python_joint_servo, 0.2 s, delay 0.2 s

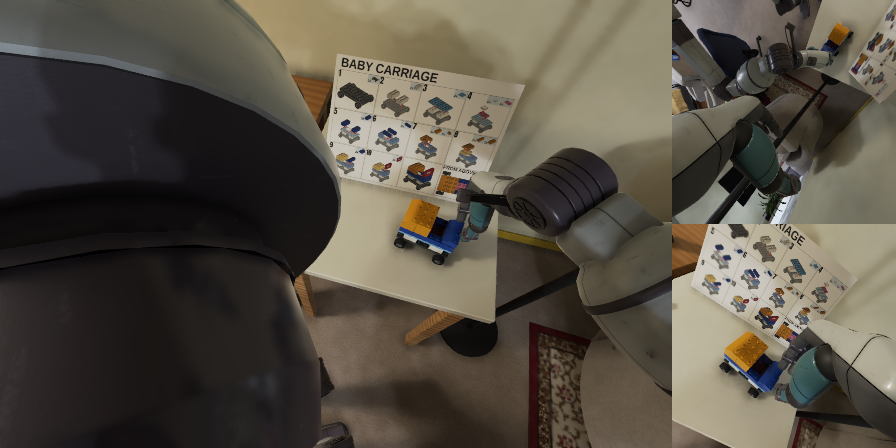R joints 90 14 -91 114 49 -73 49, 487 226 904, -10 -12 -99, 59 79 -16, 27, tips 22 34 153, 30 82 154, 6 82 155. L joints 21 131 19 121 -42 43 58, 613 270 1408, 90 -3 -44, 36 63 69, 53, tips 22 -8 153, 21 -108 154, 9 -54 93. Torso joints 496. Base. Head 67 62. Camera 130 60 1445, 18 44 -88, 92 -38 0
right.servo_j([1.577, 0.246, -1.595, 1.982, 0.851, -1.269, 0.855])
right.gripper.move(0.027)
right.move_thumb(0.022, 0.034, 0.153)
right.move_index(0.030, 0.082, 0.154)
right.move_middle(0.006, 0.082, 0.155)
left.servo_j([0.373, 2.292, 0.324, 2.112, -0.738, 0.747, 1.011])
left.gripper.move(0.053)
left.move_thumb(0.022, -0.008, 0.153)
left.move_index(0.021, -0.108, 0.154)
left.move_middle(0.009, -0.054, 0.093)
torso.move(0.496)
base.move(0.000, 0.000, 0.000)
head.move(1.178, 1.075)

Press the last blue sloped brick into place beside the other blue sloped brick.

right.servo_j([1.531, 0.208, -1.572, 1.986, 0.749, -1.452, 1.150])
right.move_index(0.030, 0.082, 0.155)
right.move_middle(0.006, 0.082, 0.154)
left.move_index(0.021, -0.109, 0.154)
